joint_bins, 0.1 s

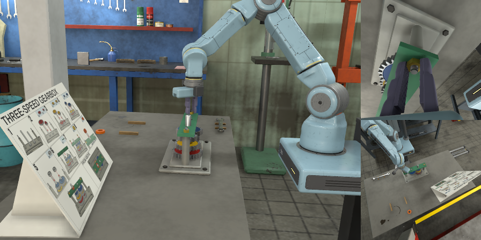R joints 39 35 46 111 -47 57 -116, 522 -46 141, 0 1 -100, -82 -57 0, 16. Torso joints 513. Base. Camera 494 1226 448, 6 -96 -26, -100 -6 2

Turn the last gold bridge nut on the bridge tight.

120 124 117 129 135 125 166 29 128 128 128 128
